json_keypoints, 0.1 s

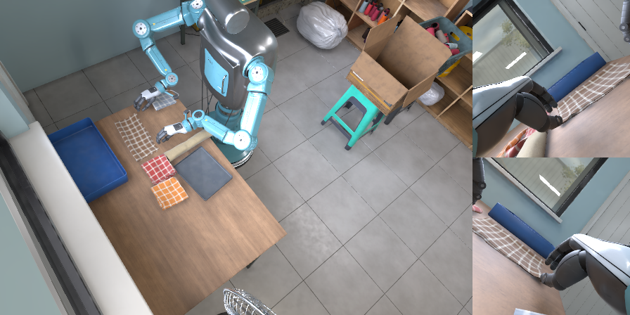R 523 -119 47, 63 6 -78, 78 -4 62, 18, tips 15 30 124, 21 64 125, 4 63 125. L 536 101 48, 62 -12 -78, -78 3 -62, 19, tips 15 -30 125, 21 -63 125, 4 -63 125. Base. Camera 932 908 1505, -39 -31 -87, -78 61 13
{"right": {"points": [447.6, -125.8, 140.1, 507.7, -118.2, 34.8, 537.7, -119.7, 58.8], "thumb": [14.6, 30.0, 124.0], "index": [21.2, 63.5, 125.0], "middle": [4.0, 63.4, 125.2]}, "left": {"points": [462.2, 115.4, 141.0, 521.3, 101.5, 35.6, 551.4, 100.1, 59.7], "thumb": [14.8, -29.8, 124.5], "index": [20.8, -63.3, 125.1], "middle": [4.2, -63.5, 125.2]}, "base": [0.0, 0.0, 0.000]}

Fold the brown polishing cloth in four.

{"right": {"points": [445.9, -125.9, 153.7, 503.3, -118.0, 46.9, 533.9, -119.5, 70.1], "thumb": [14.6, 30.1, 124.0], "middle": [4.0, 63.6, 125.3]}, "left": {"points": [460.9, 115.0, 154.6, 517.4, 101.4, 47.9, 547.8, 100.0, 71.1], "thumb": [14.8, -30.2, 124.7], "index": [20.8, -63.2, 125.1], "middle": [4.4, -64.2, 125.3]}, "base": [0.0, 0.1, 0.000]}
